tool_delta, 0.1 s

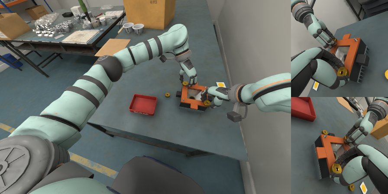R 220 379 206, 0 100 -1, -37 1 93, 20, tips 13 24 104, 18 56 105, 3 56 104. L 155 378 323, -1 100 0, -63 -1 78, 20, tips 13 -24 104, 18 -56 105, 4 -56 105. Base. Camera 463, -9 83 56, 99 11 0

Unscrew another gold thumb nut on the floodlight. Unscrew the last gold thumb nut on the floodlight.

R500501500499499451485t501517495i499487497m500497500 L500500500500500447485t501481494i500512497m500506498 B500500500
